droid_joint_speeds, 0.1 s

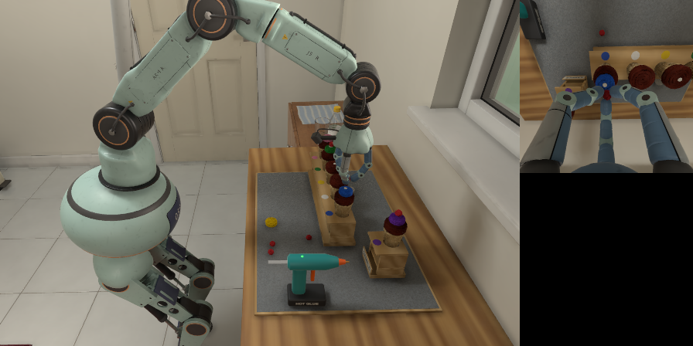R joints 11 31 80 2 60 -69, 544 -107 971, -1 1 -100, 54 84 0, 12, tips 0 -13 147, 12 7 146, -13 7 146. Torso joints 259. Base. Camera 305 -843 1487, 1 83 -56, 100 -3 -3

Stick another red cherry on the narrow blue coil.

[0.00, 0.00, 0.00, 0.00, 0.00, 0.00, 1.00, 0.000, 0.000, 0.000, 0.000, 0.000, 0.000, 0.000, 0.000, 0.000, 0.000, 0.000, 0.000, 0.00]
